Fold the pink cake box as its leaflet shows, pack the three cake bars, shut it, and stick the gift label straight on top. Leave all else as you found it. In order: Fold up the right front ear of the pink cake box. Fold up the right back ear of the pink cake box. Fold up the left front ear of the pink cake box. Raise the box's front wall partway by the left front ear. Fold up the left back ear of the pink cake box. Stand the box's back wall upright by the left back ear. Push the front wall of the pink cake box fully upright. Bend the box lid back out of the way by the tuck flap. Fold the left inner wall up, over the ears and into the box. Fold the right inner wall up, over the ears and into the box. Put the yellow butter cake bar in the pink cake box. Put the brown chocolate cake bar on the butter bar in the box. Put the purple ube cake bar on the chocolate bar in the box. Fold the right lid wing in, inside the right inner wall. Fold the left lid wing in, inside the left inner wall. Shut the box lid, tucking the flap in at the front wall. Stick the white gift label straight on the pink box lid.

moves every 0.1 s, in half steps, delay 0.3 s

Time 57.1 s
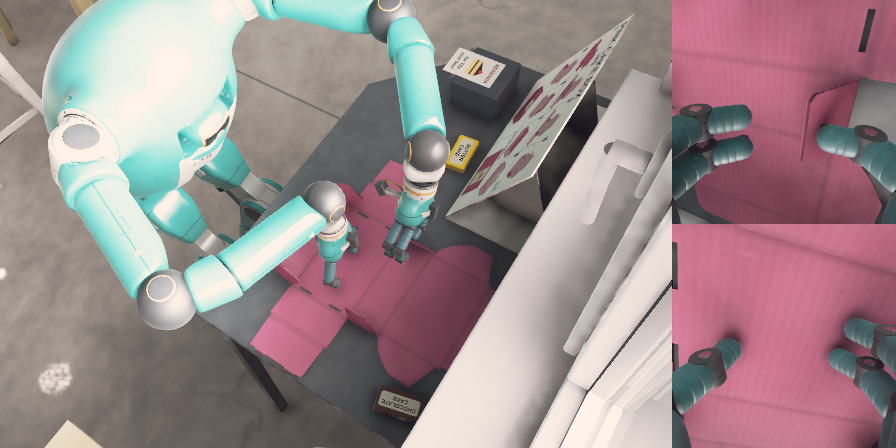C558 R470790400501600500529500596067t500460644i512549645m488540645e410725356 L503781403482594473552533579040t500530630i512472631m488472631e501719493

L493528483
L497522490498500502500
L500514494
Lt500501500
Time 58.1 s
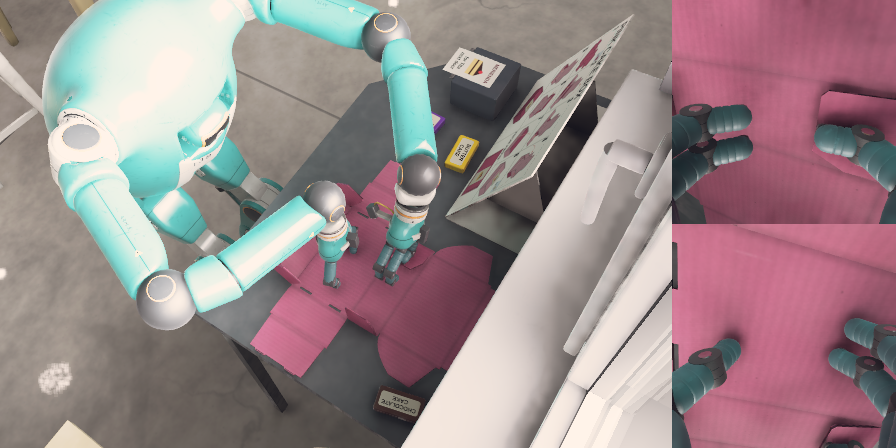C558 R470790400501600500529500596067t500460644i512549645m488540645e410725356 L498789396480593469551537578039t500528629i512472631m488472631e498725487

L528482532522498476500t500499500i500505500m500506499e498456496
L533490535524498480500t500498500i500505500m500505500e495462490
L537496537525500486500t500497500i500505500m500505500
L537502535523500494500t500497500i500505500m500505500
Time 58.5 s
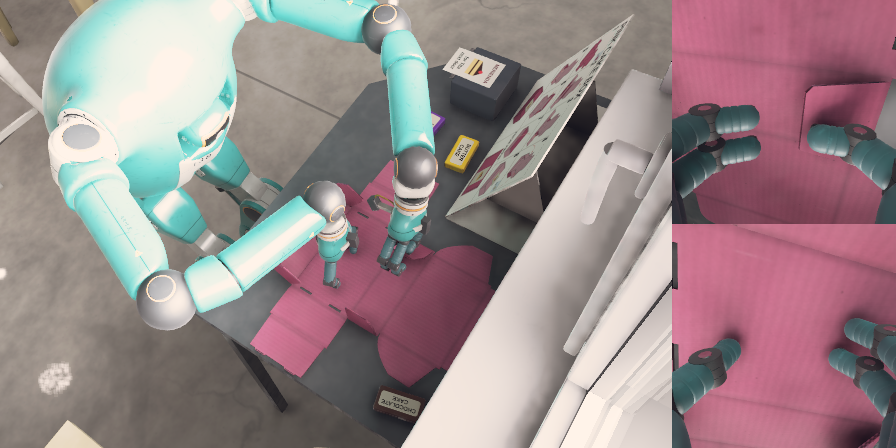C558 R470790400501600500529500596067t500460644i512549645m488540645e410725356 L503783401492598479555521581027t500523629i512478631m488479631e499717487

L534506531520500498500t500496500i500505500m500505500
L521504518512498499500t500496500i500505500m500505500
L508502505t500496500i500505500m500505500
Lt500496500i500505500m500505500
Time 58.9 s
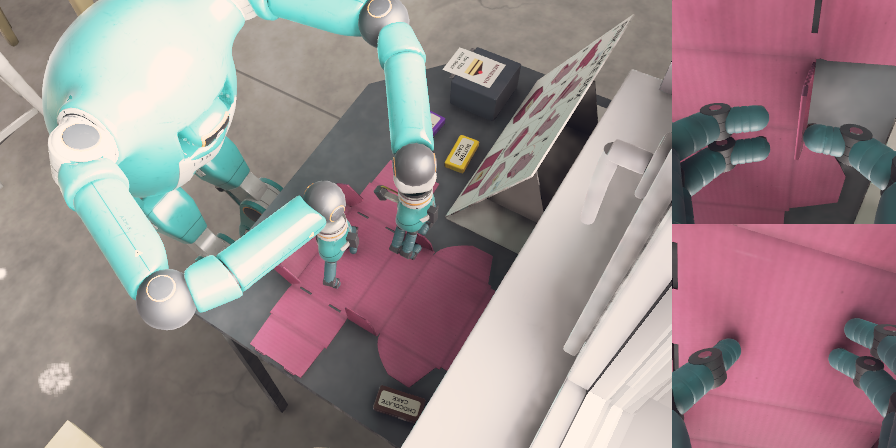C558 R470790400501600500529500596067t500460644i512549645m488540645e410725356 L511783410501600496555503583019t500520629i512484631m488485631e497714484

Lt500496500i500505500m500505500
Lt500496500i500505500m500505500
Lt500495500i500505500m500504500
Lt500495500i500504500m500503500
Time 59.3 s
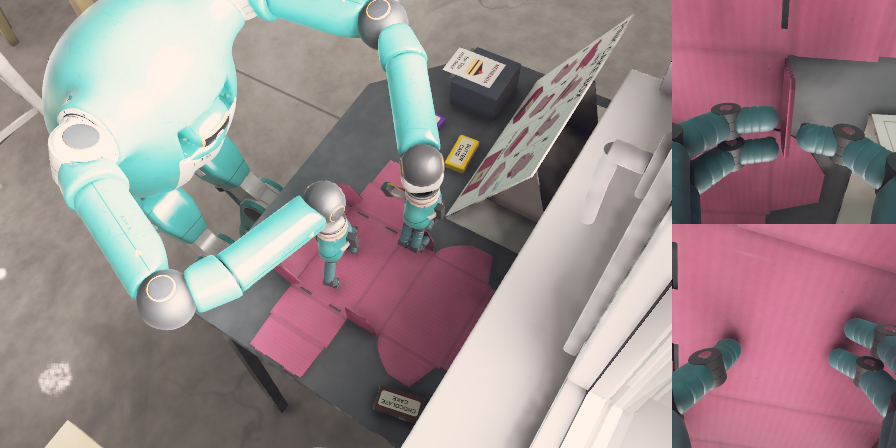C558 R470790400501600500529500596067t500460644i512549645m488540646e410725356 L512783411502600499555500584008t500516630i512490631m488491631e497714484

Lt500500499i500500499m500501499
Lt500496497i500503497m500505497
L500502500t500492494i500507495m500508495
L492496505496500500500t500488492i500509494m500510493
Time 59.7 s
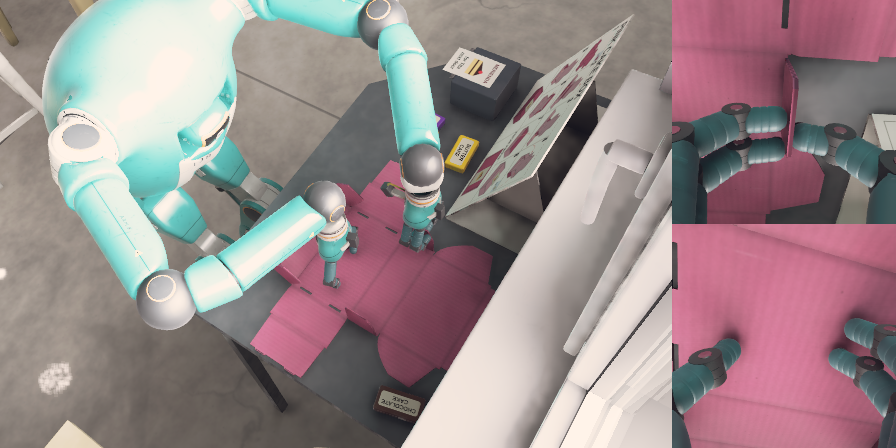C558 R470790400501600500529500596067t500460644i512549645m488540646e410725356 L512783411502600499555500584000t500511630i512494631m488494631e497714484

L481488513492500499500i500508496
L473488516492502497500t500489493i500509495m500511494
L471490518492502497500
L468494520490500499500m500510495
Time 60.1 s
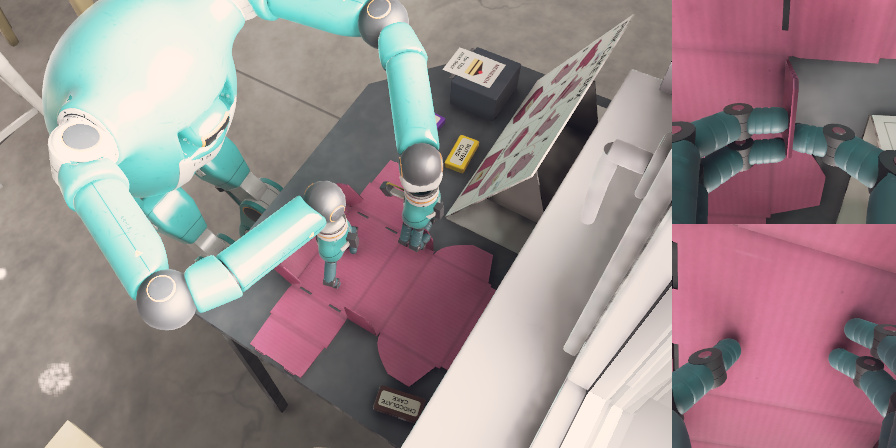C558 R470790400501600500529500596067t500461644i512550645m488540645e410725356 L511782412502600497555501583000t500511629i512495629m488495630e499713488

L466498521490500501500e513484539
L464504521492500499500e511490537
L464510521492500499500e510496531
L464518519492500501500
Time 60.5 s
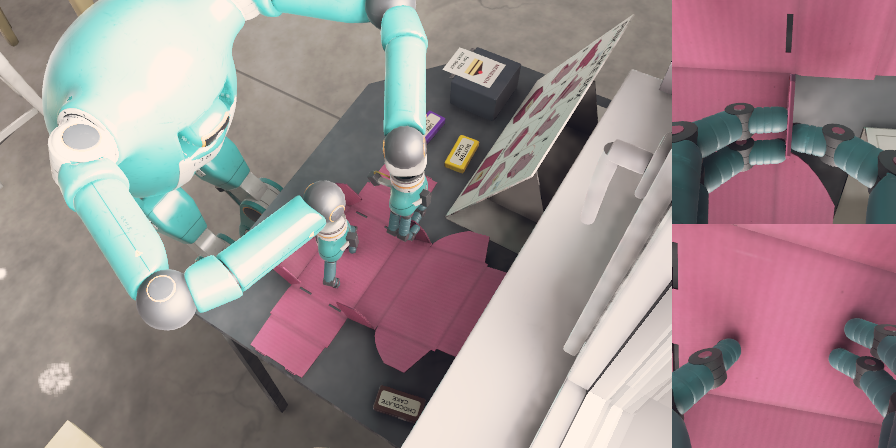C558 R470790400501600500528500596067t500461644i512550645m488540645e410725356 L505779415505599489556507583000t500511629i512496630m488496629e502710496

L466524519492502501500
L468530520492502501500
L473534518492500501500m500509497
L477540512494500502500
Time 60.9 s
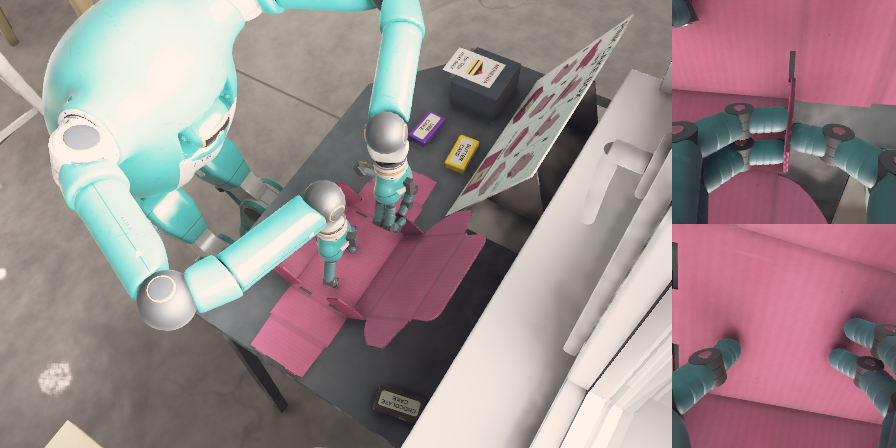C558 R470790400501600500528500596067t500461644i512550645m488540645e410725356 L499780419507598482556511582000t500511629i512496631m488496629e504709503

L483544509496502502500
L492536505i500511492
hold
Lt500490497i500512491
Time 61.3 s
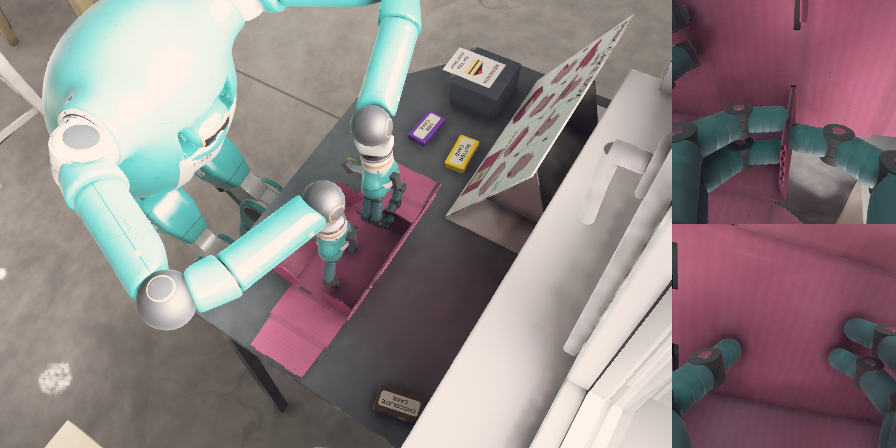C558 R470790400501600500528500596067t500460644i512549645m488540645e410725356 L494784422508597476557515581000t500510627i512494631m488495630e505711507

hold
R492530495 L502518496
R490504495
R488472497
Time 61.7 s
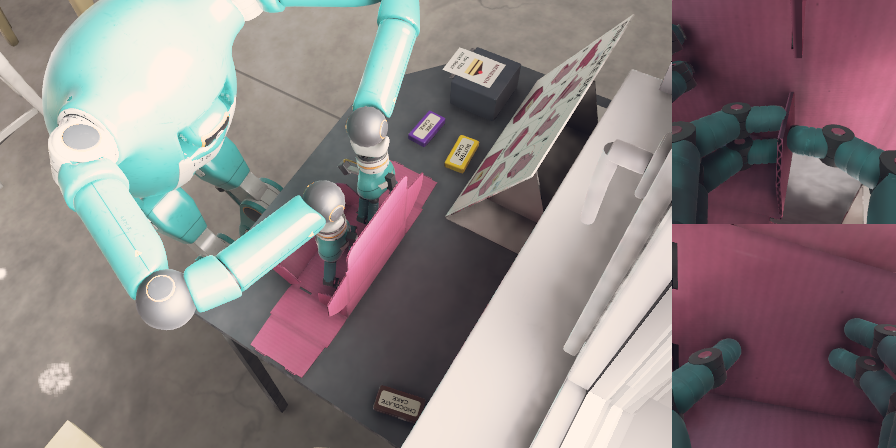C558 R470790400501600500528500596067t500460644i512549645m488540645e410725356 L493786423508596475557516580000t500510626i512494632m488495630e505712508

R490432499500502500500i500498501
R490404501500506498500t500498500i500496501
R479418486500522494500m500501500 L502514502506500498500t500490496i500512490m500510495
R470444470503540488500i500497500 L502514502513500493500
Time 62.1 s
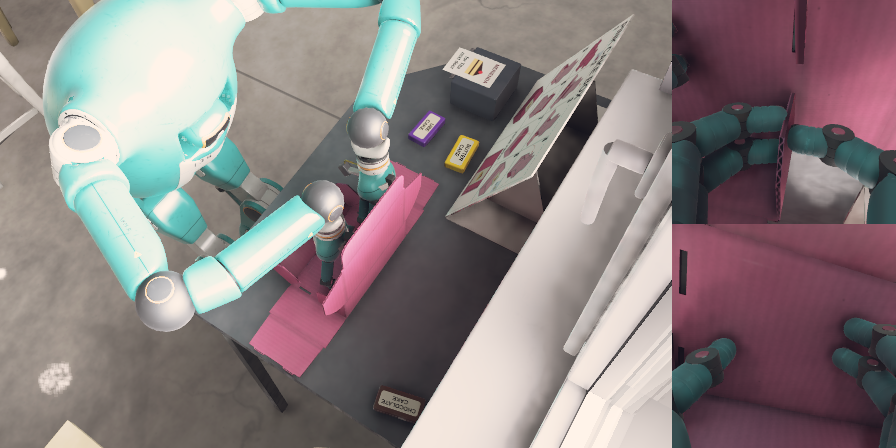C558 R468786400500600500529500596073t500456646i512549646m488544646e409722355 L493786422508597475557516580000t500510627i512494631m488495630e505712507

R465468459503550484500e434474467 L500512500517500491500
R465482457503554484500e430480468 L502512500517500491500
R467488457503554484500e430486472 L502512502517500491500
R467490457503554484500e430486476 L502512502517500491500
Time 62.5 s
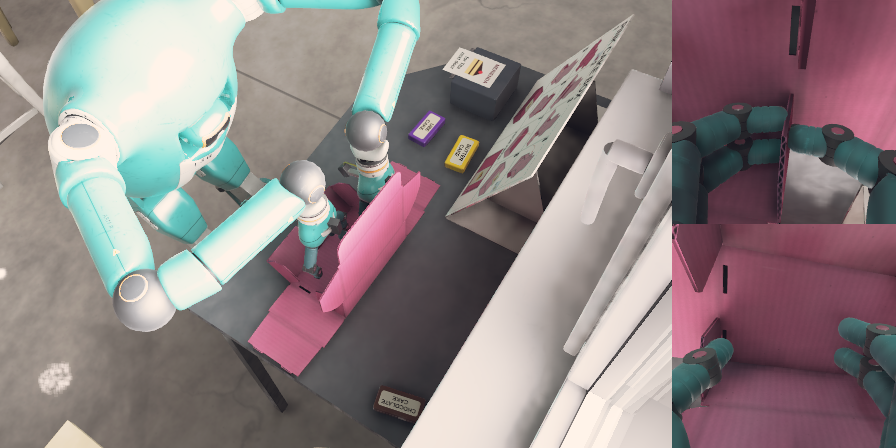C558 R463770396507600500548497588073t500454646i512545647m488544646e399714349 L493786423512597480558509581000t500510628i512495631m488495630e504711503

R467490457503554484500 L504510502
R467490457505554486500
R469494459511552489500
R473498464519550491500
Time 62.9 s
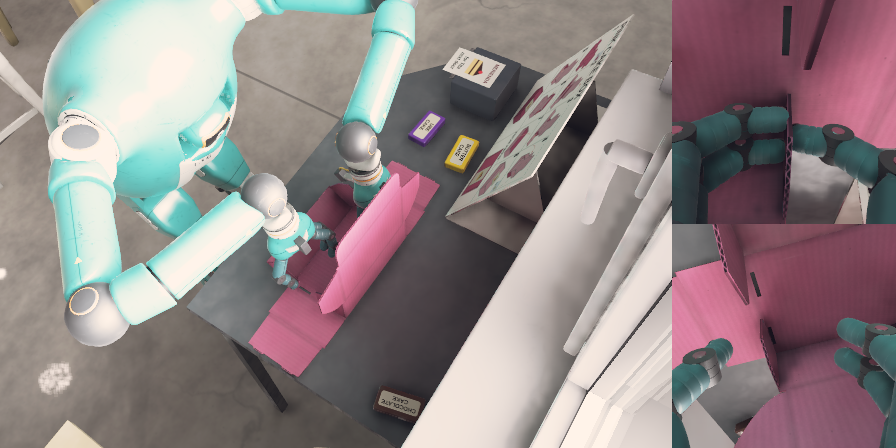C558 R457767388517598497574489566073t500454646i512545647m488544646e387712345 L493787423518598490558498581000t500510628i512495630m488495629e503709498

R476506468527548494500
R482510471534544497500
R488514475540540499500
R490516479542536501500
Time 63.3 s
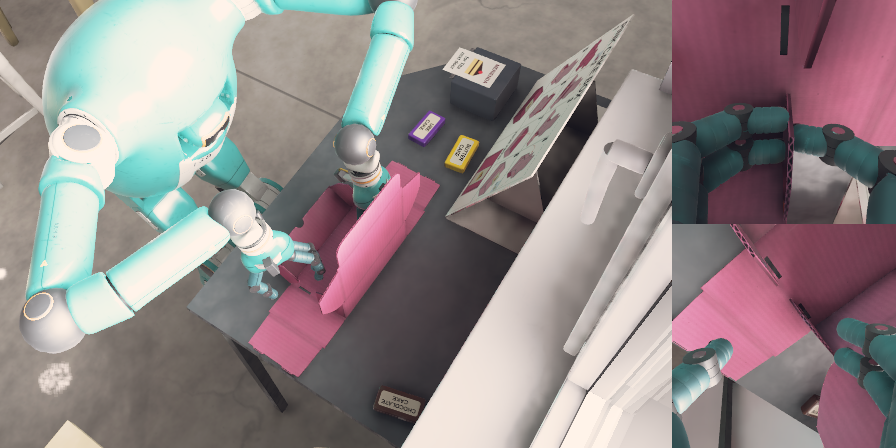C558 R450766379525597498593477527073t500454646i512545647m488544646e369709342 L494787423518598490558497581000t500510628i512495630m488495629e502709498

R491518483544532501500
R493520485548530502500
R495522486548528502500
R495524486548526502500
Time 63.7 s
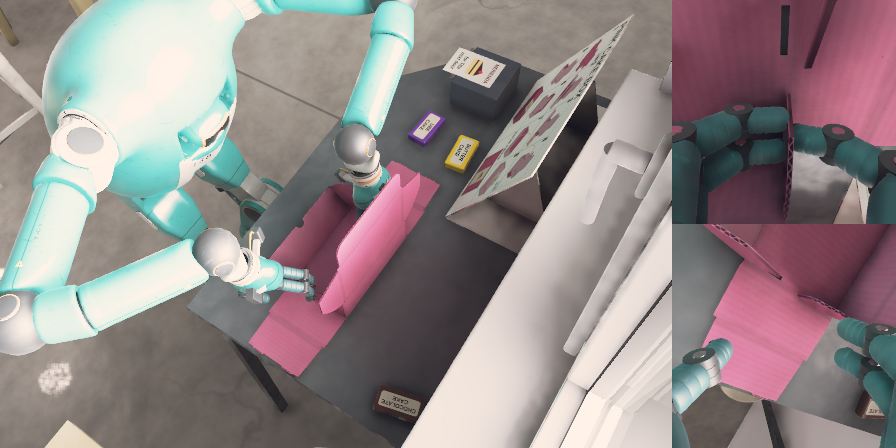C558 R447769374528594518596473491073t500454646i512545647m488544646e358709342 L494787423518598490558497581000t500510628i512495630m488495629e503709498

R495524488550526502500
R495524488550528502500
R497524488548528502500
R497522490546524502500e488514501 Le500506498
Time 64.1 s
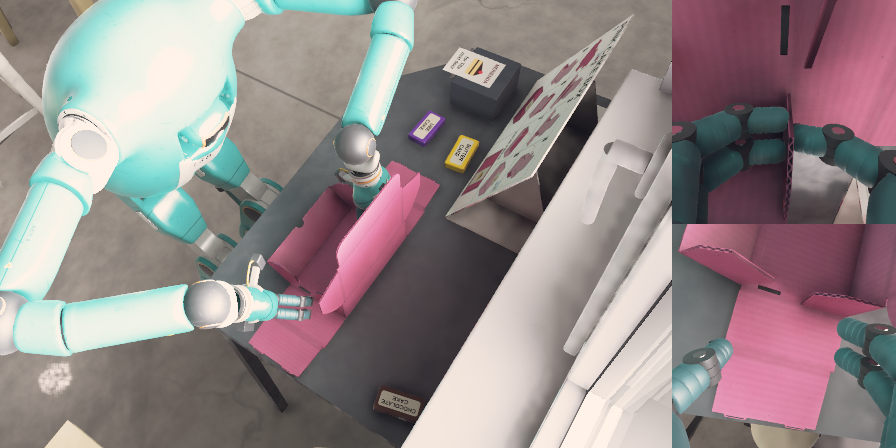C558 R445773372534583544591483463073t500454646i512545647m488544646e352711343 L494787423518598490558497581000t500510628i512495630m488495629e503709498

R498514494530514500500
R500504498510506499500
hold
hold
